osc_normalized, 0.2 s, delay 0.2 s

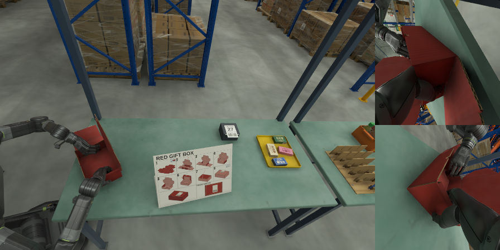R 533 -191 32, 48 2 -88, -3 100 0, 20, tips 16 38 122, 21 75 125, 4 73 126, -13 70 122, -28 83 110. L 536 54 25, 75 9 -66, 1 99 15, 0, tips 15 -41 123, 21 -54 126, 3 -51 123, -12 -49 120, -27 -50 108. Base. Camera 539 -802 1014, 45 54 -71, 82 -56 9

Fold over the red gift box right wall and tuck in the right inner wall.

[0.000, 0.000, -0.003, 0.000, 0.000, 0.000, 0.31, -0.001, -0.043, 0.008, 0.000, 0.011, 0.001, 0.000, 0.003, -0.003, 0.000, 0.003, 0.000, -0.001, 0.010, 0.000, 0.000, 0.002, 0.000, 0.000, 0.000, 0.000, 1.00, 0.000, 0.000, 0.000, 0.000, 0.000, 0.000, 0.000, 0.000, 0.000, 0.000, 0.000, 0.000, 0.000, 0.000, 0.000, 0.000, 0.000, 0.000]
